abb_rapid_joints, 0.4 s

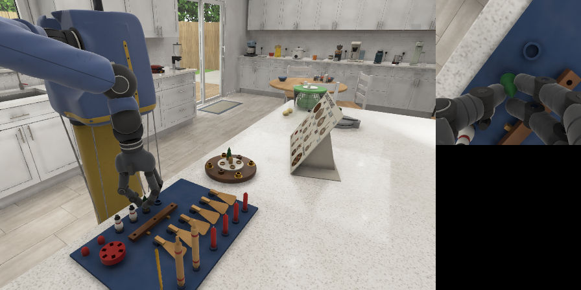R joints 109 44 -124 116 -63 3 113, 686 -254 58, 2 4 -100, 71 70 5, 3, tips 0 -14 176, 15 16 178, -15 8 177. Torso joints 778. Base. Camera 1274 -556 530, -62 67 -42, 73 68 0
MoveAbsJ [109.2,44.4,-123.8,115.7,-63.5,3.3,113.4], vmax, fine, tool0;
g_MoveTo 3.2;
Set_thumb [0.0,-14.0,176.1];
Set_index [15.2,15.7,178.1];
Set_middle [-15.2,7.6,176.7];
Set_torso [778.1];
Set_base [0.0,0.0,0.0];

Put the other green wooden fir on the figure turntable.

MoveAbsJ [110.2,40.3,-121.9,115.6,-64.3,5.3,117.6], vmax, fine, tool0;
g_MoveTo 0.0;
Set_thumb [0.0,-7.2,173.7];
Set_index [15.2,7.1,175.4];
Set_middle [-15.2,5.3,176.2];
Set_torso [776.1];
